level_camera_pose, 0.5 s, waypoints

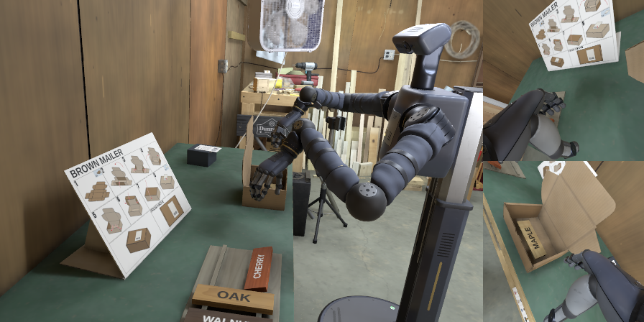R 224 405 1507, 9 99 4, -91 10 -40, 96, tips 15 -12 123, 21 106 124, 4 106 125, -13 107 121, -28 104 102. L 103 441 1035, -1 100 0, 88 1 48, 68, tips 16 -6 124, 21 -89 126, 4 -88 126, -13 -88 122, -27 -89 109. Base. Camera 579, 2 31 95, 100 -6 0
R556601627509599504409510460096t500500500i500500500m500500500r500500500l500500500 L526610509499600500588501548068t500500500i500500500m500500500r500500500l500500500 B500500500

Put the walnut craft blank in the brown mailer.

Rl499500500 L520613479500600500572500569068r500499500l500499500
